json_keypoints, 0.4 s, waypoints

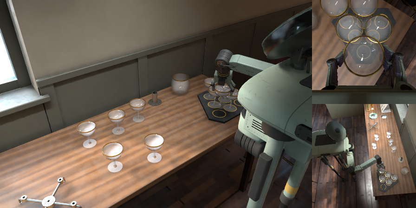R 648 -327 170, 20 -35 -91, -87 -50 0, 87. Base. Camera -139 703 900, 68 -50 -55, -60 -80 -1
{"arm": {"points": [623.5, -284.1, 279.4, 694.3, -299.8, 169.8, 601.2, -353.3, 169.9]}, "base": [0.0, 0.0, 0.000]}

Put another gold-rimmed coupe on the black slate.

{"arm": {"points": [623.6, -283.2, 254.0, 692.4, -300.1, 144.4, 603.4, -351.3, 144.5]}, "base": [-0.1, -0.2, 0.000]}
